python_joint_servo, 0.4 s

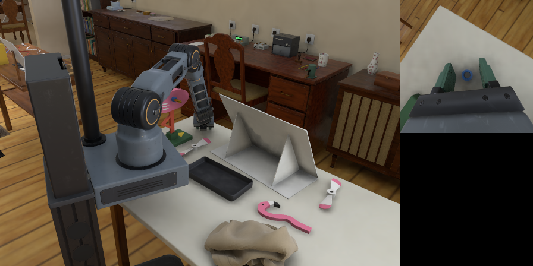R joints -40 70 84 -44 -23 -155, 494 430 804, 33 63 -70, 89 -46 0, 50. Torso joints 585. Base. Camera -163 -895 1556, 38 79 -47, 90 -43 1
arm.servo_j([-0.697, 1.219, 1.470, -0.764, -0.402, -2.703])
arm.gripper.move(0.050)
torso.move(0.585)
base.move(0.000, 0.000, 0.000)

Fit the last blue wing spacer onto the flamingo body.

arm.servo_j([-0.696, 1.218, 1.473, -0.763, -0.405, -2.707])
arm.gripper.move(0.000)
